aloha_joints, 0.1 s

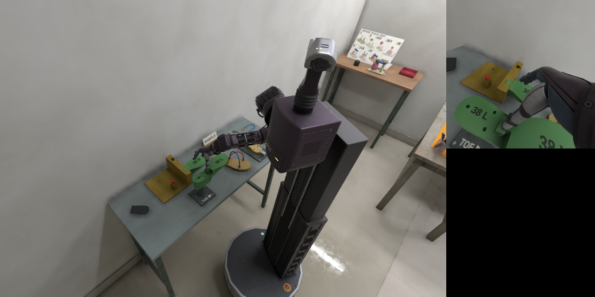R joints -32 19 12 123 -6 -60 77, 314 -330 986, 32 16 -93, 46 -89 1, 81, tips 13 -11 103, 20 87 105, 5 90 106, -8 33 56, -18 33 50. Torso joints 911. Base. Camera 495 529 1939, -24 -68 -70, -95 31 2
[-0.552, 0.327, 0.209, 2.140, -0.110, -1.054, 1.345, 1.00, 0.013, -0.011, 0.103, 0.020, 0.087, 0.105, 0.005, 0.090, 0.106, -0.008, 0.033, 0.056, -0.018, 0.033, 0.050, 0.911, 0.000, 0.000, 0.000]

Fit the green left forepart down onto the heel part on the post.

[-0.541, 0.311, 0.198, 2.087, -0.132, -1.008, 1.349, 1.00, 0.013, -0.012, 0.103, 0.020, 0.089, 0.104, 0.005, 0.090, 0.106, -0.008, 0.034, 0.055, -0.018, 0.033, 0.050, 0.911, 0.000, 0.000, 0.000]
